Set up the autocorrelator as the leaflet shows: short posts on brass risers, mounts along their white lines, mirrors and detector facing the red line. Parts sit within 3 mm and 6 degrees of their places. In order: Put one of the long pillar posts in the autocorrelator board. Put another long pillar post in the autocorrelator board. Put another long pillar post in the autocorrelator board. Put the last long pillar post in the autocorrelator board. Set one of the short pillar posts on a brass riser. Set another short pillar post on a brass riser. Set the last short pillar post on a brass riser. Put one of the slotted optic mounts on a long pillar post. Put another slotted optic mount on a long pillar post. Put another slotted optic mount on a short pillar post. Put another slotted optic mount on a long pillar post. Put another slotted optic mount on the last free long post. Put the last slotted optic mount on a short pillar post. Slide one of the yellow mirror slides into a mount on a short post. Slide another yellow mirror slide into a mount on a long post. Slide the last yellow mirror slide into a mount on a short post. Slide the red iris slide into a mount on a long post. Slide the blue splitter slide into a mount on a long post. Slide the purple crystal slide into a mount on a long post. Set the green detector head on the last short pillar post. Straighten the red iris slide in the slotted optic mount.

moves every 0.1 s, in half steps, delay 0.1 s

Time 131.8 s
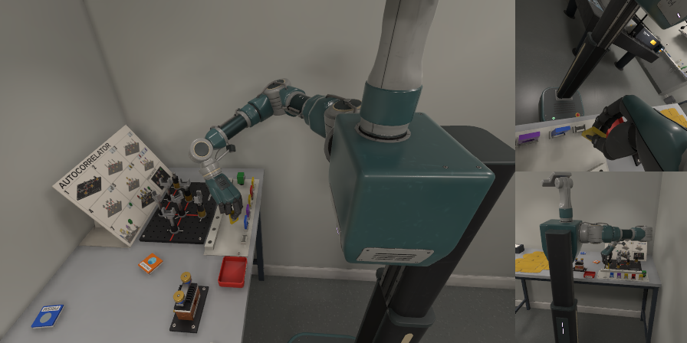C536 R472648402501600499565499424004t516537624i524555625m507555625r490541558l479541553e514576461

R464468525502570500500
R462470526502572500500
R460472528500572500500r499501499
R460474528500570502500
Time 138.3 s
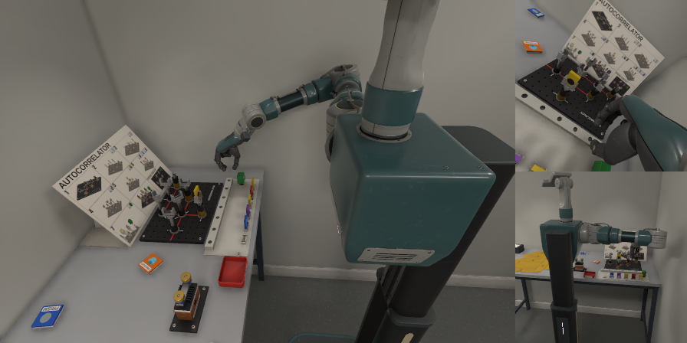C536 R468639452502600500400502507022t515528624i524565625m506566625r490541565l479540559e568568466

R567556554
R561560551500500500500
R550558542
R539556532l501500500
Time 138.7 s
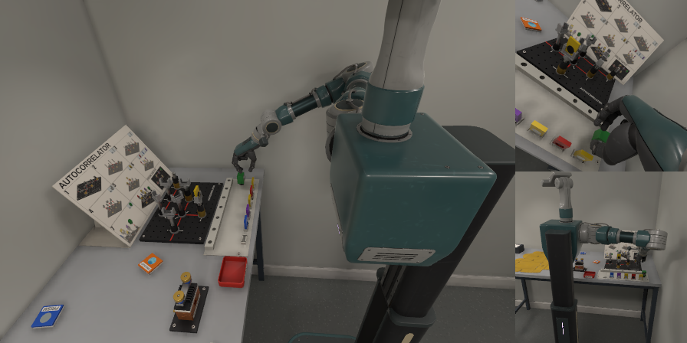C536 R480649462501600500400501508022t515528624i524565625m506566625r490540566l478539560e578566463

R526550520
R515542509
R506524499
hold
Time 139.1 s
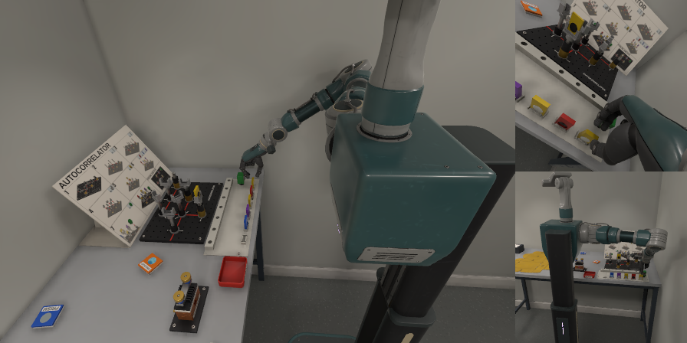C536 R486660468501600500400501508022t515528624i524565625m506566625r490540566l479539560e578566463

R500500496
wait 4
R497498494
R497498494500500502500
hold
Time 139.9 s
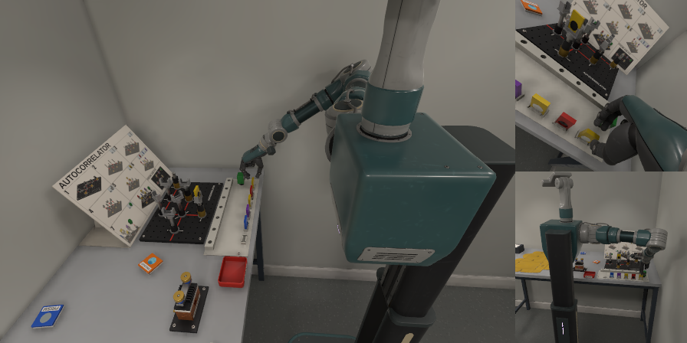C536 R486661468501600500400501508022t515528624i524565625m506566625r490540566l479539560e577566463

hold
R502512496e496508502
R502524496t500502500i500497500m500497500
R500526496t500504500i500495500m500495500
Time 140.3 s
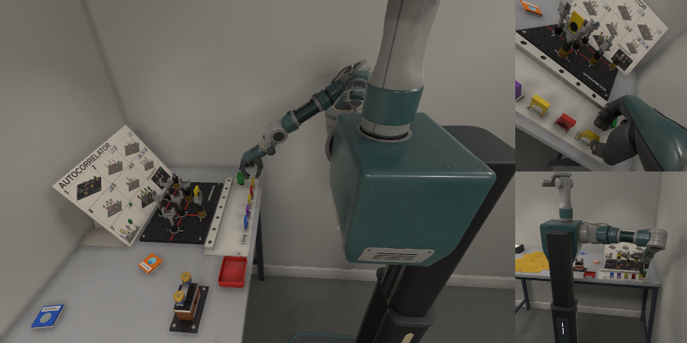C536 R486662468501600500400501508022t515528624i524565625m506566625r490540566l479539560e577566463

R500522496t500504500m500495500
Rt500504500i500495500m500495500
R500504496t500504500i500495500m500495500
Rt500504500i500495500m500495500
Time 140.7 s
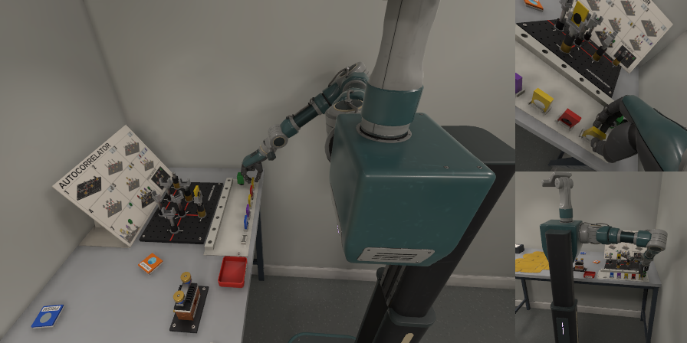C536 R486666468501600500400501508014t515532624i524561625m506561625r490540566l479539560e575568464

Rt500504500i499495500m500495500
Rt500499500i499494500m500495500
Rt500502499i499498499m500499499
Rt501508498i499498499m500498498r500500499l500500499
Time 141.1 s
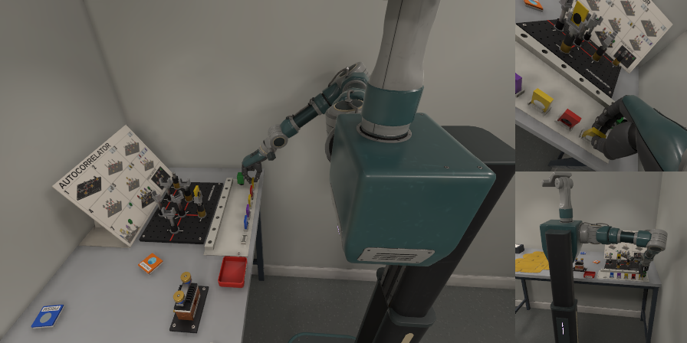C536 R486666468500600500400500508006t515534625i524555626m506555626r490540566l479539560e575568464

R502496496t501514496i499498498m500497498r500500497l500500497
R497476494500498500500i499496498m500496498l501500497
R491454493500494500500i499494497m500494497r500500497
R472438483502486500500i499493498r500500497l501501497
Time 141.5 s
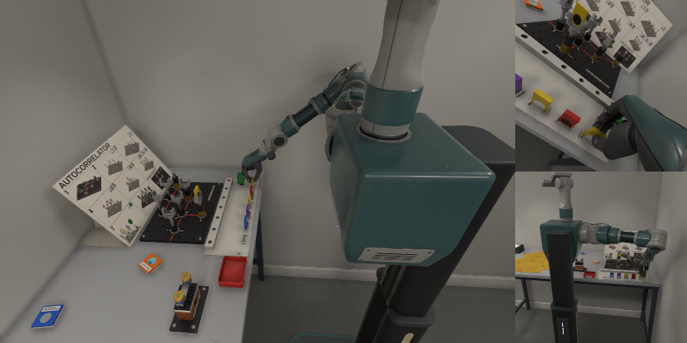C536 R486665467501600500400501507004t515537624i523556625m506555626r490540563l479539557e576567463

R451432472500480500500
R430436464500476500500i499494498r500500497l500500498
R416444460500476500500r500501497l500500498
R410450456500478500500
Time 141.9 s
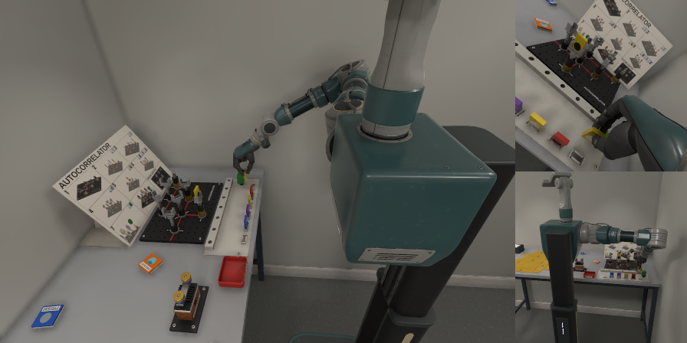C536 R477652463500600500400500494004t515536624i524555626m507555625r490540560l479540554e573566464

R408454456500480500500
R405460455500480500500r500501498l500501498
R405464455500480500500
R405466455500482502500
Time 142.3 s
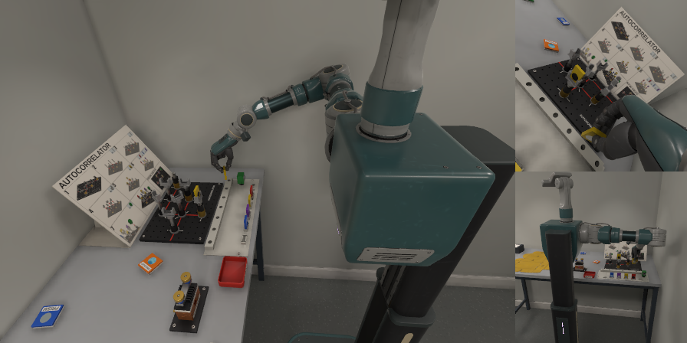C536 R460643456501600500402501481004t515536624i524555625m507555625r490541558l479540553e558569468

R405468455500482502500r499501499l500501499
R405472453500480500500e399504493
R405476453502480500500e396498488
R405478453502480502500
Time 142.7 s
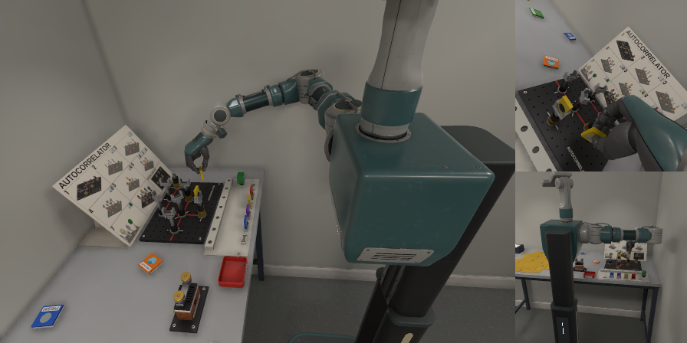C536 R437636446501600500406501465004t515536624i524555625m507555625r490542556l478542551e538571468

R405482453500480502500
R405486455500478500500
R407490454500478500500
R418498457500478502500
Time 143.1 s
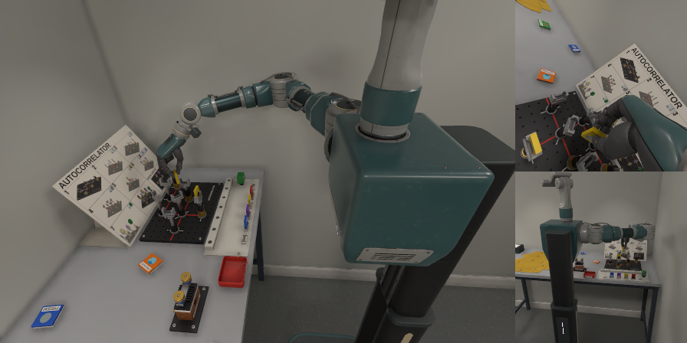C536 R416633437501600500413501451004t515536624i524555625m507555625r490542556l478542551e516571462

R432506464500478502500
R456518476500480502500e436514460
R474526484500484502500
R491518493
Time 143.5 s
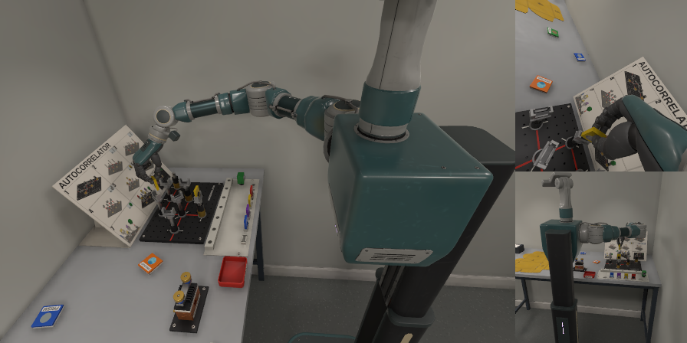C536 R401635429501600500422501438004t515536624i524555625m507555625r490542556l478542551e499574452

hold
hold
hold
hold
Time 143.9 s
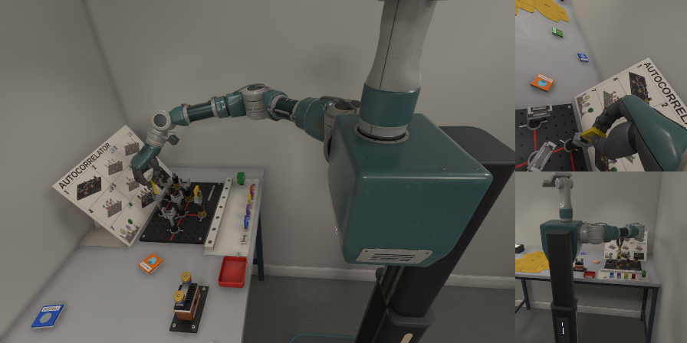C536 R399637429500600500424500435004t515536624i524555625m507555625r490542556l478542551e497575451

R502498498
R504498500
hold
hold
hold
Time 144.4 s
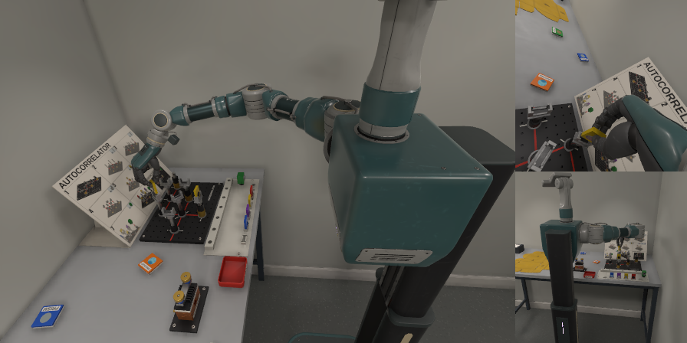C536 R400637429500600500424500435004t515536624i524555625m507555625r490542556l478542551e497575451

R502498498502498500500
R502498496502494500500
R500498496500492502500
R502498496500490502500
R502498498500490502500
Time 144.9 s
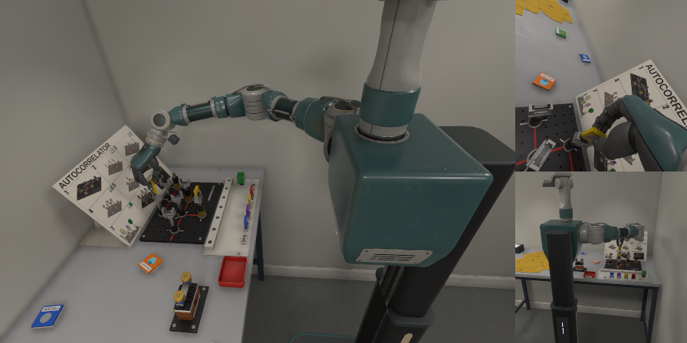C536 R399637429499600500426500432004t515536624i524555625m507555625r490542556l478542551e496576451

R502498498500488502500
R502500498500488502500
hold
R502500496
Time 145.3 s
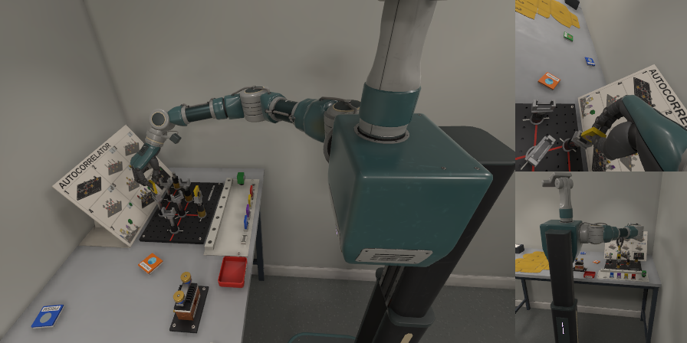C536 R399637429498600500432499427004t515536624i524555625m507555625r490542556l478542551e495577450

R504504496
R504508498
R502508498
R502508498t502511496i499495498r500501500
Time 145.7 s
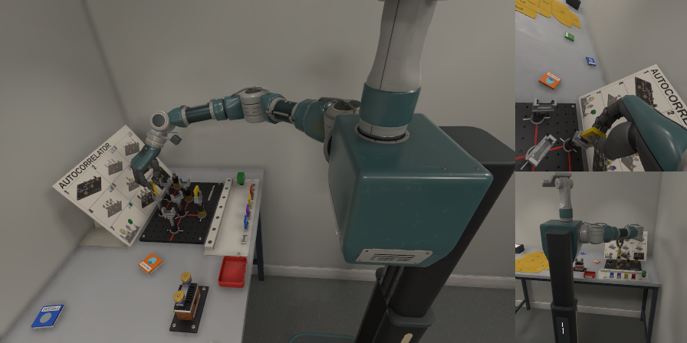C536 R399639429498600500432499426004t515536624i524555625m507555625r490542556l478542551e495577449

R502508498
R504508498
R504508498
R504508498
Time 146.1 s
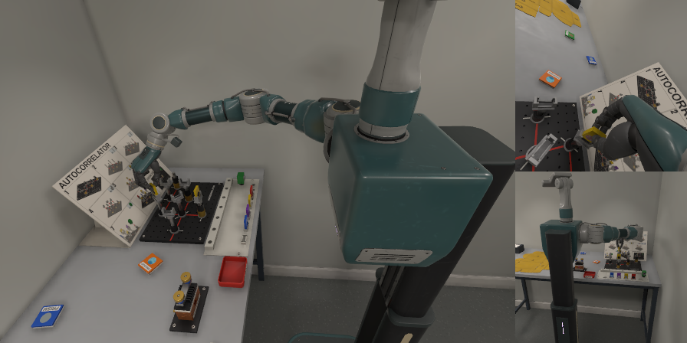C536 R399641429498600500432499426004t516537624i524555625m507555625r490543556l478542551e495579449

R502508498
R502508498
R504508498
R504506498
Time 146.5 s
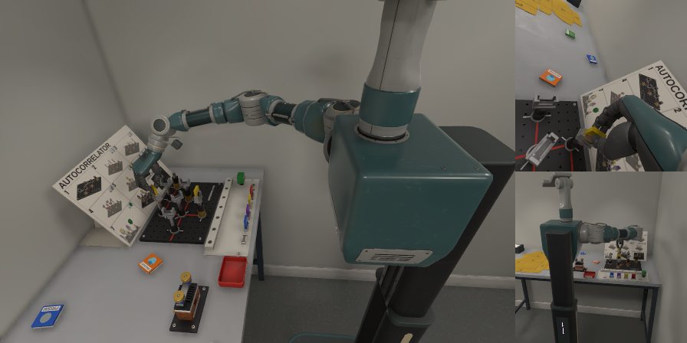C536 R399643429498600500432499426004t516537624i524555625m507555625r490543556l478542551e495580449

R504504498
R502500496
hold
hold
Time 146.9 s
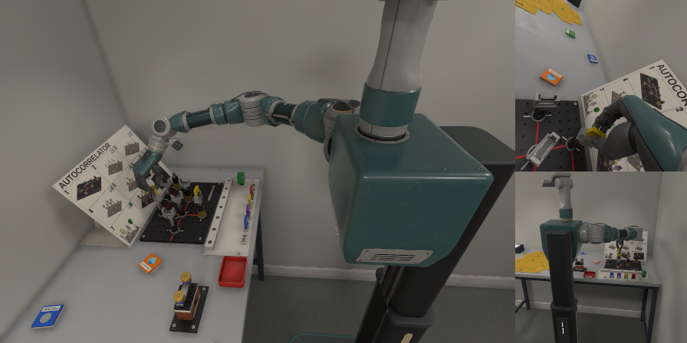C536 R399644429498600500432499426003t516537624i524555625m507555625r490543556l478542551e495580449

R502498498500512500500
R500498498500522500500t500508498i499496499m499495498
R502498498500518500500t500503499i500499499m500498499
Rt500499500i500501500m500501500
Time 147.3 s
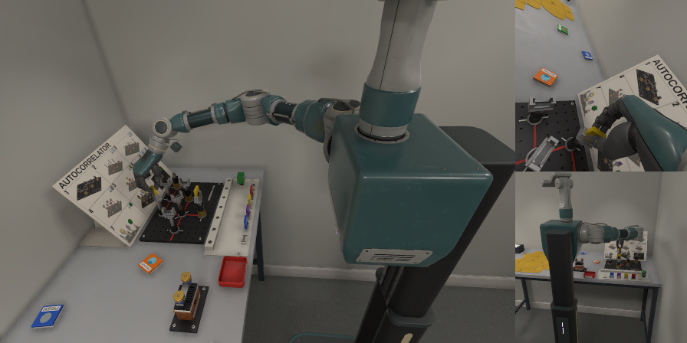C536 R399644429498600500427499432004t515536624i524555625m507555625r490543556l478542551e496580450

Rt500499500
Rt500498500i500502500m500502500
Rt500498500i500503500m500503500
R504494498i500502500m500502500
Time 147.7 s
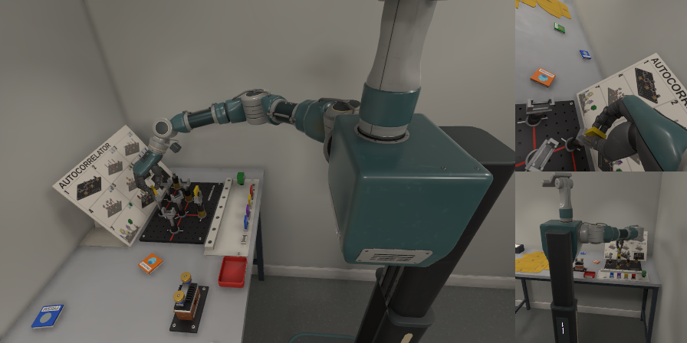C536 R399644429498600500425499434008t515534624i524557625m507557625r490543556l478542551e496579450

R504472498500494500500t500494500i500508500m500508500r500499502l500499501
R506446497500486500500t500495500r500499504l501498505
R518422500500468500500t500497500l500499504e496472498
R536412503502452500500r500499506l501499506e496470500
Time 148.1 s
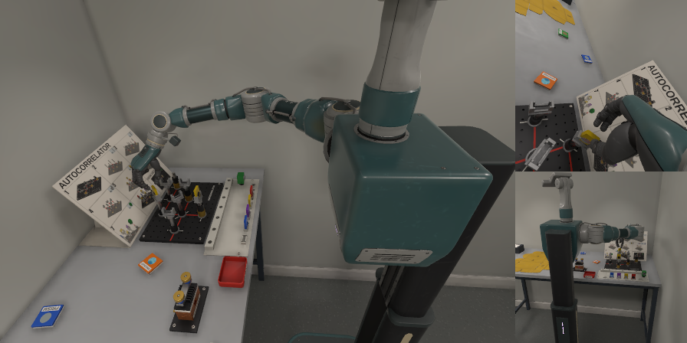C536 R399637429498600500430499429021t515529624i524565625m507565625r490542559l478540554e496578450

R559424505502438500500e502474504
R579446507500432498500r500499504l501499504
R593470509500430498500r500500502
R603490510500428498500r500500502
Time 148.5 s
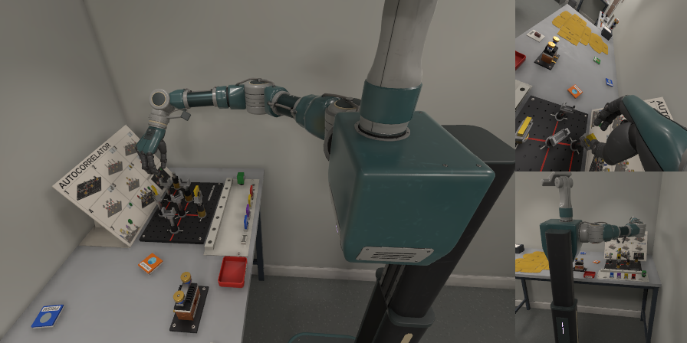C536 R412623431498600500467499406022t515529624i524566625m507565625r490541565l479539559e498572452

R609510510500428498500
R613522509500428498500r500499501e536506523
R614534511500430498500e538506523
R612540512502432498500e544506522
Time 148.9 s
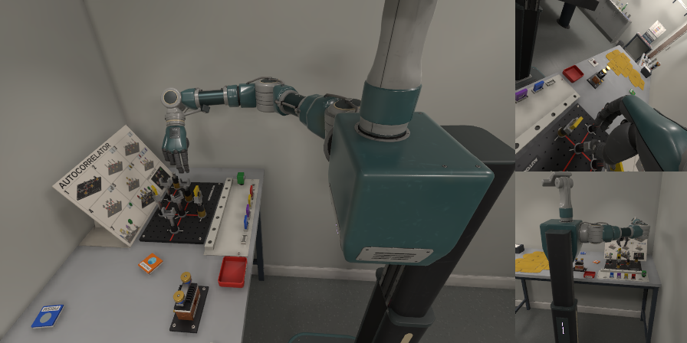C536 R431624433498600499511500401022t515529624i524566625m507565625r490541566l479539560e506573457

R609548510502434498500
R607554510502434498500
R603558510502436498500
R601562511502436498500
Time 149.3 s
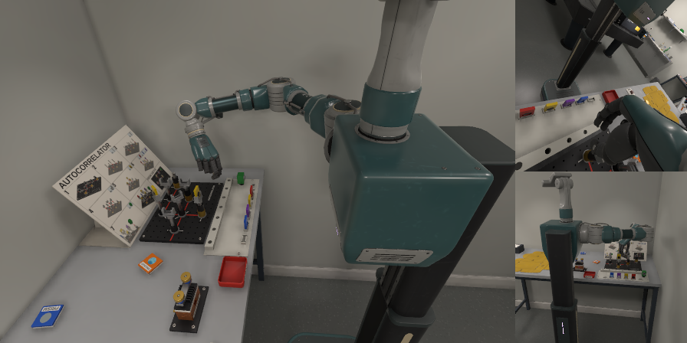C536 R453634436499600499556500417022t515529624i524566625m507565625r490540566l479539560e516574462

R597568509500434498500
R591570508500434498500
R577568507502438498500e518508504
R561564504502442500500e508506501
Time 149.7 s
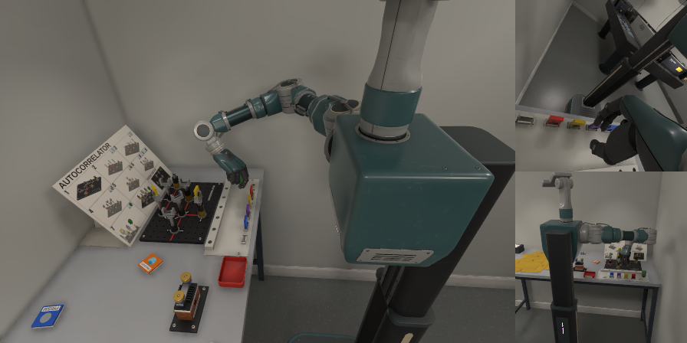C536 R475649438500600499590500457022t515529624i524566625m507565625r490540566l479539560e525577465

R542556502500448500500
R526546500500456500500
R512526499502474500500
R504508498502490500500
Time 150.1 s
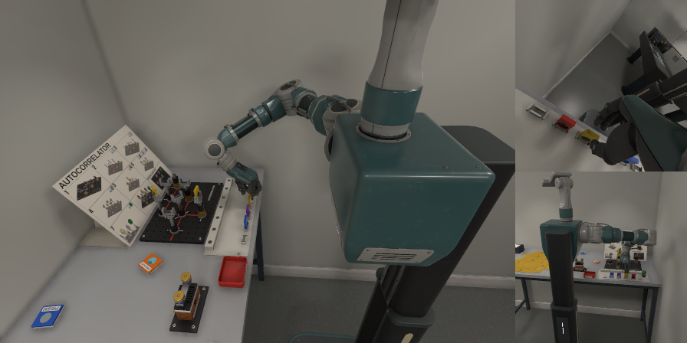C536 R483660439500600499600500491022t515529624i524566625m507565625r490540566l479539560e526579465

R502500498
hold
R502500498
R502512496
R501522494t500502500i499497500m499497500
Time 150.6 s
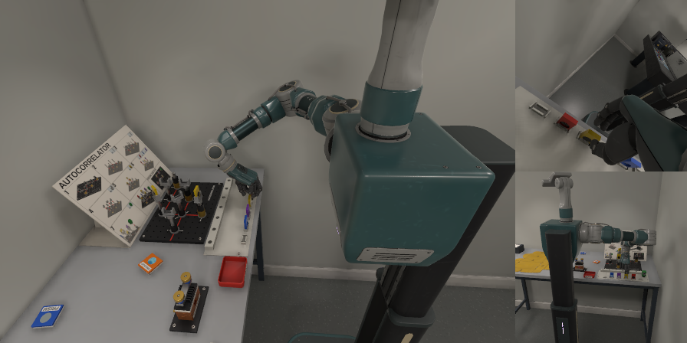C536 R483661439500600500600500492022t515529624i524566625m507565625r490540566l479539560e525579464

R502526496t500504500i499495500m499495500
R502520498500500500500t500504500i500495500m500495500
R502512498t500504500i500495500m500495500
Rt500504500i500495500m500495500
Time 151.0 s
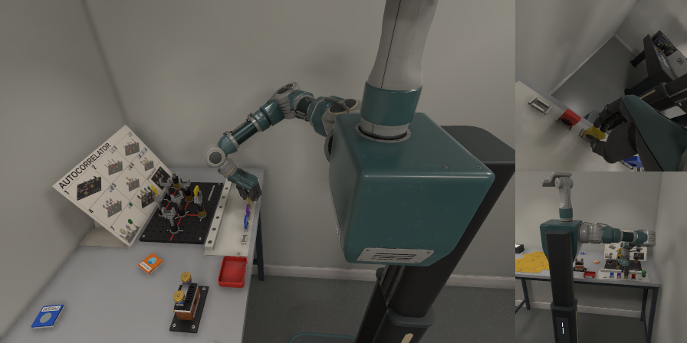C536 R483666439501600500600499492014t515532624i524561625m506561625r490540566l479539560e523581464

R502498498i500495500m500495500
Rt500504500i500495500m500494500
Rt499500500i500494500m500494500
Rt500502499i500499499m500499499
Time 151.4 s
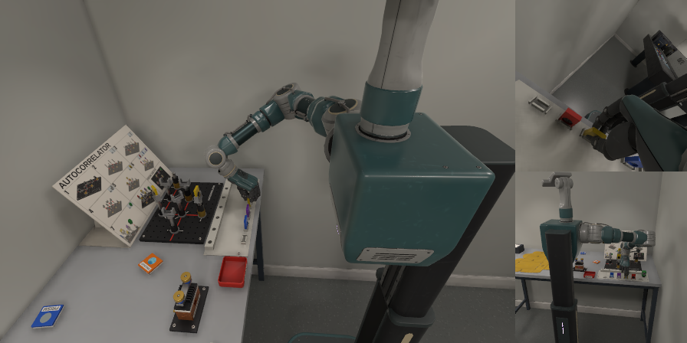C536 R483666439501600500600499492006t515535625i524556626m506556626r490540566l479539560e523581464

Rt501507498i499498499m500498498r500500499l500500499
R502496498500502500500t501513496i499498498m500497497r500500497l500500497
R500474498500508500500t501513496i499495498m500495497l501500497
R492448499500518500500m499494497r500500497
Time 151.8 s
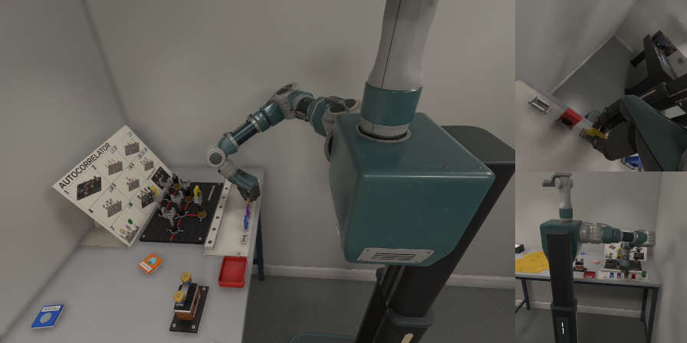C536 R483666439501600499600499492004t515536624i524555626m507555625r490540565l479539558e523581464

R472430503500536500500i499494498r500500497l501501497
R448424507500550500500r500500497
R427426511500558500500r500500497l500500498
R411434512500562500500r500501497l500500498e459490488
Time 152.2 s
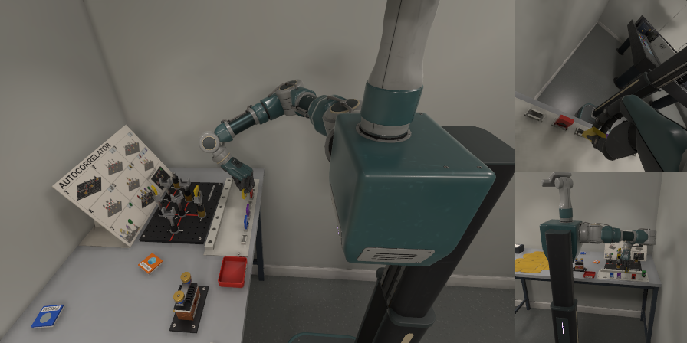C536 R477653440501600499595499469004t515536624i524555625m506555625r490540561l479540555e524578464

R403444513500562500500e448488483
R399452513500560500500
R397458514500560500500r500501498l500501499
R397462514502560502500
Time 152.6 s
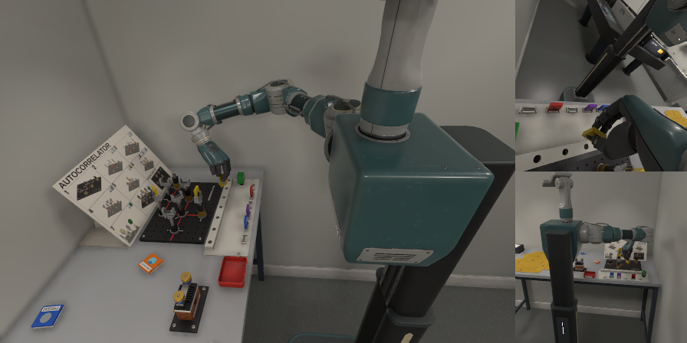C536 R460643443501600499576499435004t515536624i524555625m506555625r490541558l479540553e514576461

R395468514502562502500
R397474514502564502500r499501499l500501499
R405484513502562502500
R421494509502560502500
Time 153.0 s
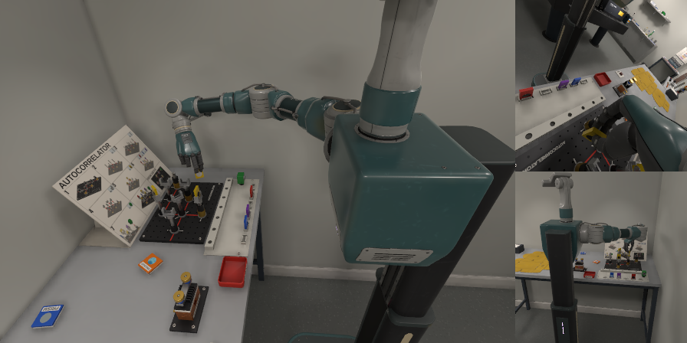C536 R434635447501600499535499406004t515536624i524555625m506555625r490542557l478541552e500577453

R444508505502554502500e474502478
R468518503502546502500
R488516503500528502500
hold
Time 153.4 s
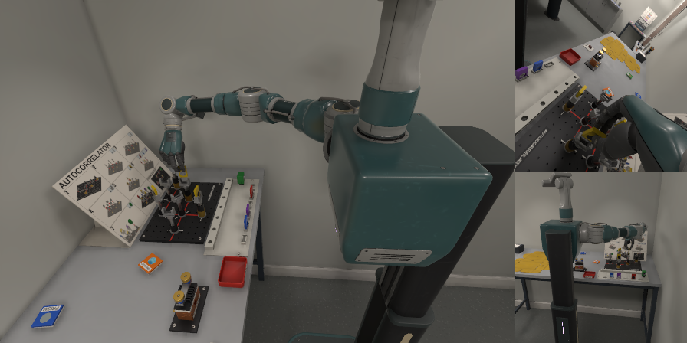C536 R421635448501600500500500400004t515536624i524555625m506555625r490542556l478541551e494577449

hold
hold
R504498496
hold
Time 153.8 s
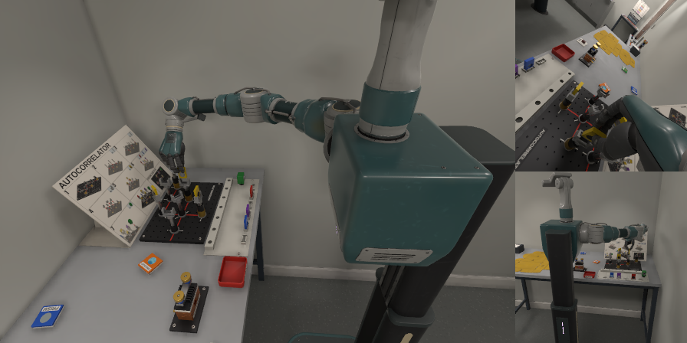C536 R420637449500600500492500400004t515536624i524555625m506555625r490542556l478541551e495578449

hold
R506498495
hold
hold
hold
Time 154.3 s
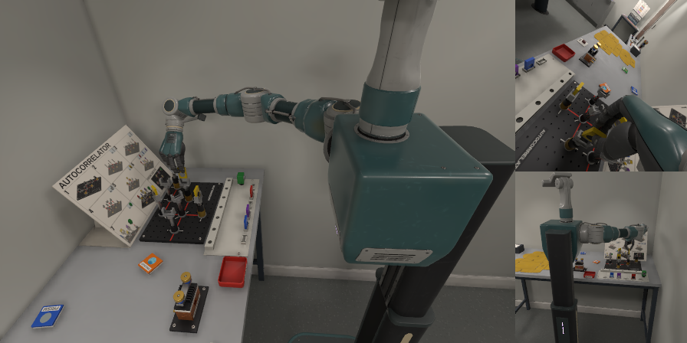C536 R421637449500600500492500400004t515536624i524555625m506555625r490542556l478541551e495578450

R501500494502500500500
R501502492506498499500
R501504492
R501506494504500500500
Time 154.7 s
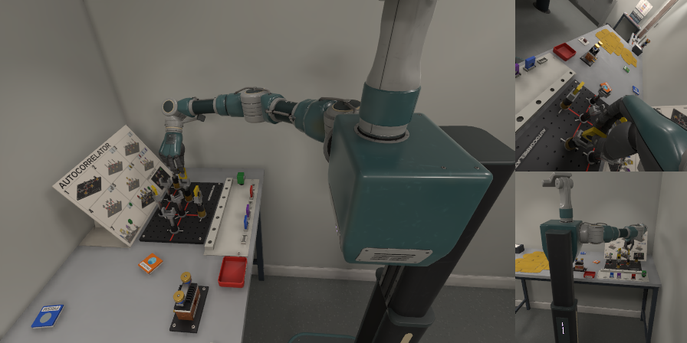C536 R420637448501600501493501400004t515536624i524555625m506555625r490542556l478541551e495578449

R504508496
R504508498
R504508498i498493498r500501499
R504508498
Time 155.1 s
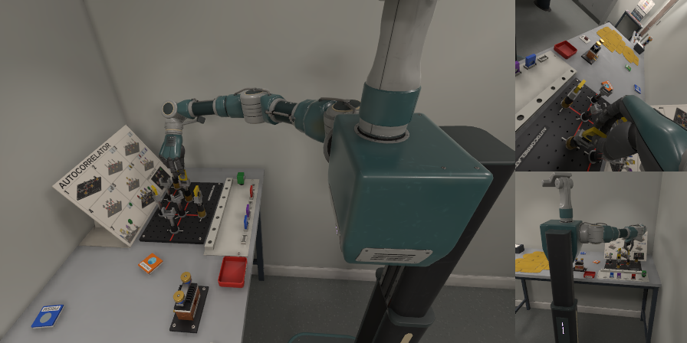C536 R420639448501600503493503400004t515536624i524555625m506555625r490542556l478541551e495578449

R504508498
R504508498
R504508496
R504508496500500500500
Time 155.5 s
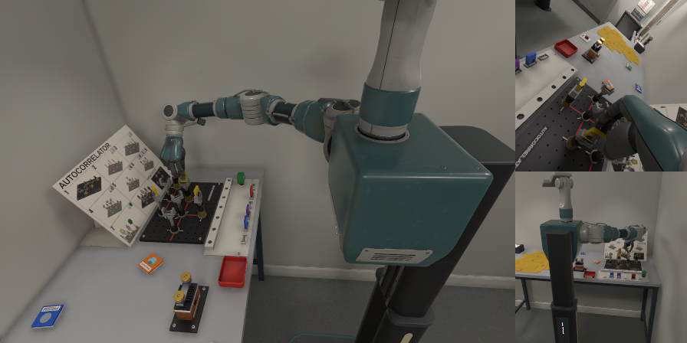C536 R420642448501600503493503400004t515536624i524555626m506555625r490543556l478541551e495579449

R504508496
R502508498
R502506498
hold
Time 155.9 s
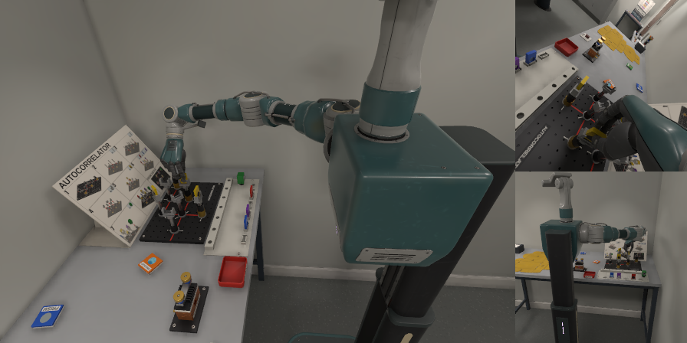C536 R420644448501600503493503400004t515536624i524554626m506555625r490543556l478541551e494580448

hold
Rt501506499i499497499m500497499
Rt501500500i500499500m500499500
Rt500499500i500501500m500501500
Rt500499500i500502500m500502500
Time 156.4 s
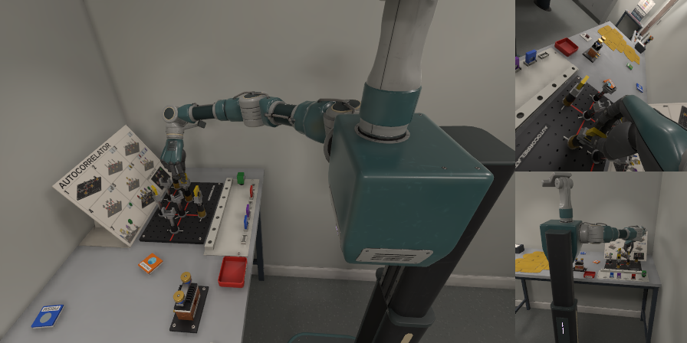C536 R420644448501600503493503400005t515535625i524555626m506555626r490543556l478541551e494581448

Rt500499500i500503500m500503500
Rt500498500i500503500m500503500
Rt500495500i500507500m500506500r500499504l500500502
R504494496t500499500i500503500m500503500l500499503
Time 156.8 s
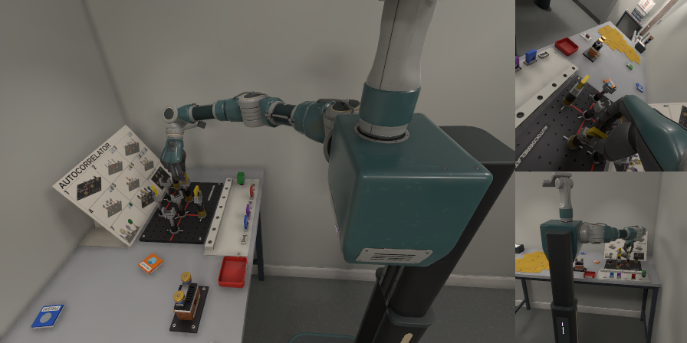C536 R420644448501600503493503400010t515533624i524558626m506558626r490543556l478541551e494581448

R506474495500494500500t500496500i500506500m500506500r500497504l501498506
R510450497500484500500r500499505
R530438499500466502500r500499505l500500503
R556444501500450500500t500499500r500500504l500500502
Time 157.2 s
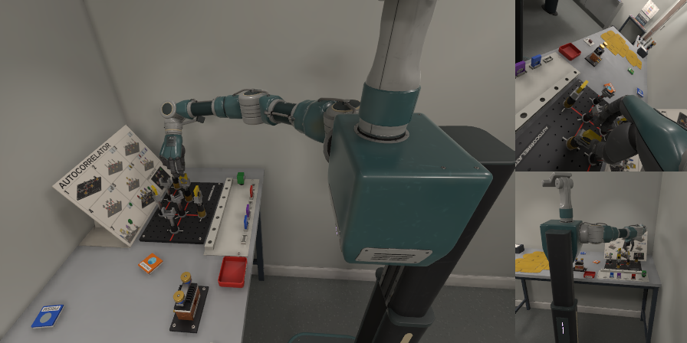C536 R421638448501600503501503400021t515529624i524565626m506565625r490540562l479539557e494579448

R583464504498440500500l500500502e531478527
R599486505498436498500
R607508506498438498500r500500501
R607522506500440498500
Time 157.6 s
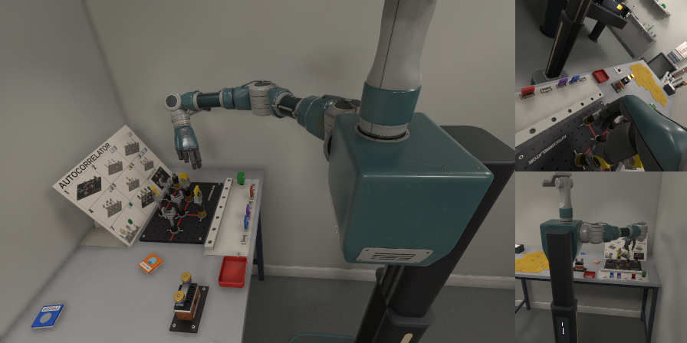C536 R438632450499600502542502409022t515528624i524565626m506566626r490540565l478540559e502574454

R605532506500442498500
R603538504500444498500
R601546505498446498500
R597550505498448498500e552502519
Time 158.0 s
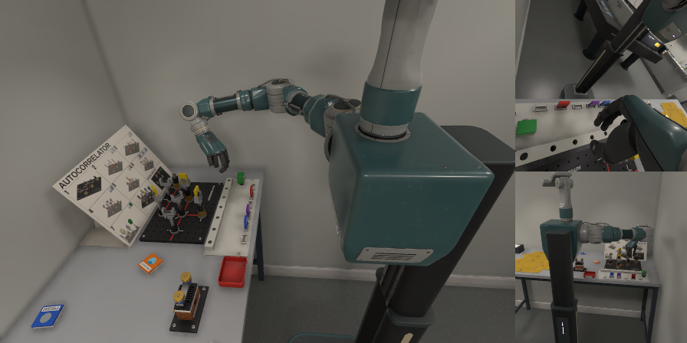C536 R459639451499600501575501434023t515528624i524565626m506566626r490540566l478540559e516575462

R591554506500448498500e548498516
R585558502500448498500
R570558501500450498500
R554556501500456498500
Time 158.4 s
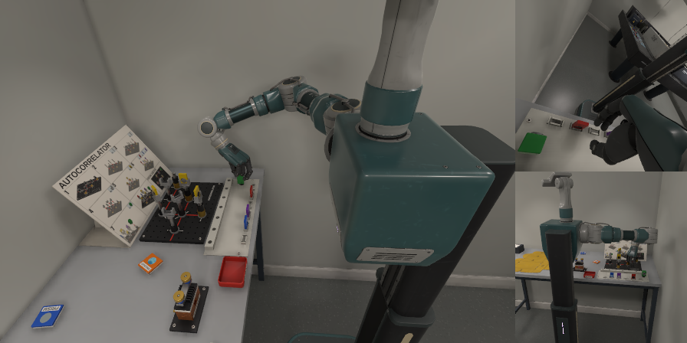C536 R478651452500600500594500467023t515528624i524565626m506566626r490540566l478540559e527575465

R536550501500462498500
R522542500500470500500
R510524499500482500500
R504508498
